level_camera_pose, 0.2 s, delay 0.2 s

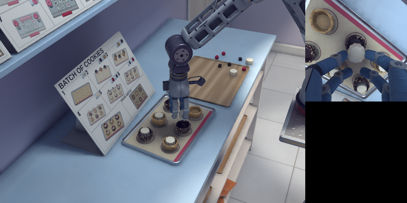R 56 787 977, 0 100 0, 12 0 -99, 27, tips 18 -21 147, 18 22 147, -18 14 146, -18 -15 146. Camera 1743, -3 60 80, 100 5 0
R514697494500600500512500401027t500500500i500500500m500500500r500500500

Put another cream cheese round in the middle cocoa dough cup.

R514705495500600500512500401013t500504499i500495499
